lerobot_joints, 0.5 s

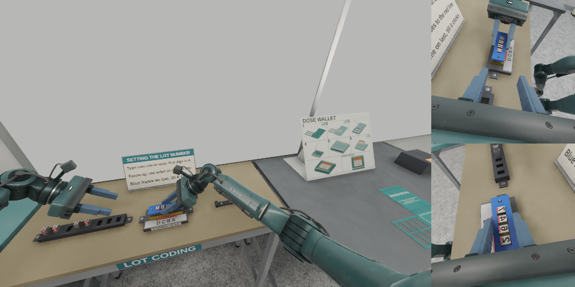R joints 46 10 -46 70 -97 66 -59, 521 75 48, -1 82 -58, 100 1 0, 33. L joints 72 59 -81 79 -42 68 -85, 506 228 123, 1 -82 -57, -100 -1 0, 50. Torso joints 366. Base. Camera 116 -20 520, 85 -19 -49, -22 -98 0
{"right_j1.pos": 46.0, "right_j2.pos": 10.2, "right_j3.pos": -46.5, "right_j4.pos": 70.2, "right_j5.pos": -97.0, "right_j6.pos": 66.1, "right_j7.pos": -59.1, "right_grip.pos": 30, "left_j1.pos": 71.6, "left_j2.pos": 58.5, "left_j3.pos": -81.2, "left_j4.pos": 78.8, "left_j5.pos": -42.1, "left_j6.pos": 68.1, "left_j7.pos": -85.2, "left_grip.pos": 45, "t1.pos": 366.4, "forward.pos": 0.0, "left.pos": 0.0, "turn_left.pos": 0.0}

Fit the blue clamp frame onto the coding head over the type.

{"right_j1.pos": 46.3, "right_j2.pos": 10.4, "right_j3.pos": -46.9, "right_j4.pos": 70.7, "right_j5.pos": -97.6, "right_j6.pos": 66.4, "right_j7.pos": -58.0, "right_grip.pos": 42, "left_j1.pos": 71.7, "left_j2.pos": 58.5, "left_j3.pos": -81.2, "left_j4.pos": 78.8, "left_j5.pos": -42.1, "left_j6.pos": 68.2, "left_j7.pos": -85.2, "left_grip.pos": 45, "t1.pos": 366.6, "forward.pos": 0.0, "left.pos": 0.0, "turn_left.pos": 0.0}
